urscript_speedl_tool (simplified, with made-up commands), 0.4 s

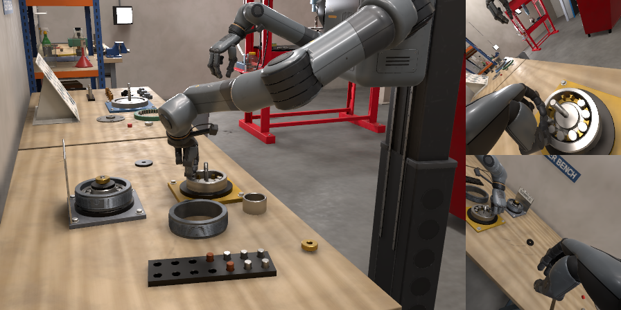R -31 225 1639, 0 100 1, -89 0 -47, 17, tips 17 30 124, 25 63 125, 6 63 125, -13 40 67. L -113 440 1216, 2 100 1, 0 1 -100, 1, tips 18 -33 108, 25 -56 109, 6 -44 67, -13 -42 60. Camera 492, 0 30 95, 100 0 0

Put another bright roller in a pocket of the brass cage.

right: speedl(in_tool([0.000, 0.000, 0.000, 0.00, 0.00, 0.00]), a=5)
right: rq_move(211)
right: set_thumb([0.000, 0.000, 0.000])
right: set_index([0.000, 0.000, 0.000])
right: set_middle([0.000, 0.000, 0.000])
right: set_ring([0.000, 0.000, 0.000])
left: speedl(in_tool([0.000, 0.000, 0.000, 0.00, 0.00, 0.00]), a=5)
left: rq_move(237)
left: set_thumb([0.000, 0.010, 0.000])
left: set_index([0.003, -0.017, 0.000])
left: set_middle([0.000, 0.000, 0.008])
left: set_ring([0.000, 0.003, 0.008])
